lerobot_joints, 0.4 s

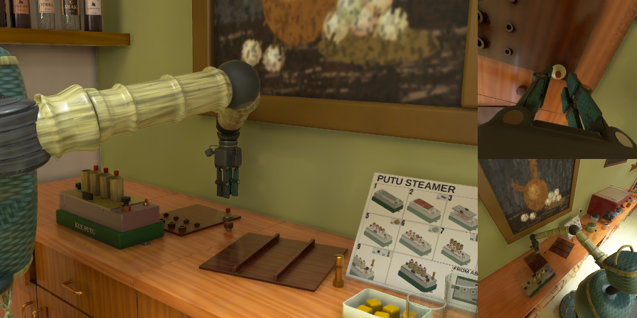R joints 101 12 63 70 -69 -71 -40, 889 37 101, -2 0 -100, 100 2 -2, 28. Torso joints 728. Base. Camera -324 -1175 536, 71 68 -19, 69 -72 1
{"j1.pos": 101.0, "j2.pos": 12.2, "j3.pos": 62.5, "j4.pos": 69.5, "j5.pos": -69.3, "j6.pos": -71.3, "j7.pos": -40.3, "grip.pos": 25, "t1.pos": 727.5, "forward.pos": 0.0, "left.pos": 0.0, "turn_left.pos": 0.0}

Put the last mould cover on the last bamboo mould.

{"j1.pos": 99.4, "j2.pos": 12.1, "j3.pos": 62.3, "j4.pos": 69.2, "j5.pos": -70.9, "j6.pos": -70.0, "j7.pos": -39.9, "grip.pos": 25, "t1.pos": 726.0, "forward.pos": 0.0, "left.pos": 0.0, "turn_left.pos": 0.0}
